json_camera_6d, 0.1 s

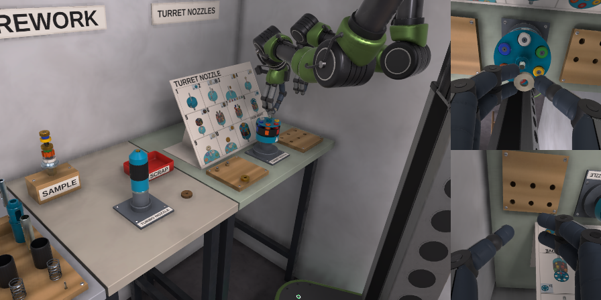R 288 -230 1345, -6 89 46, -53 36 -77, 26, tips 0 -22 146, 12 21 147, -12 21 146. L 163 -145 1218, -6 89 46, 66 -31 68, 16, tips 0 17 144, 12 -16 146, -12 -16 146. Base. Camera 602, 6 -89 -46
{"right": {"position": [0.288, -0.230, 1.345], "rotation": [0.848, 0.285, -0.446, -0.527, 0.362, -0.769], "gripper": 0.026, "thumb": [0.000, -0.022, 0.146], "index": [0.012, 0.021, 0.147], "middle": [-0.012, 0.021, 0.146]}, "left": {"position": [0.163, -0.145, 1.218], "rotation": [-0.745, -0.346, 0.570, 0.664, -0.306, 0.682], "gripper": 0.016, "thumb": [0.000, 0.017, 0.144], "index": [0.012, -0.016, 0.146], "middle": [-0.012, -0.016, 0.146]}, "base": [0.000, 0.000, 0.000]}

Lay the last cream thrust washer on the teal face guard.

{"right": {"position": [0.288, -0.230, 1.345], "rotation": [0.848, 0.285, -0.446, -0.527, 0.362, -0.769], "gripper": 0.026, "thumb": [0.000, -0.023, 0.145], "index": [0.012, 0.021, 0.147], "middle": [-0.012, 0.020, 0.146]}, "left": {"position": [0.160, -0.141, 1.221], "rotation": [-0.745, -0.347, 0.570, 0.664, -0.307, 0.682], "gripper": 0.001, "thumb": [0.000, 0.013, 0.143], "index": [0.012, -0.013, 0.145], "middle": [-0.012, -0.012, 0.145]}, "base": [0.000, 0.000, 0.000]}
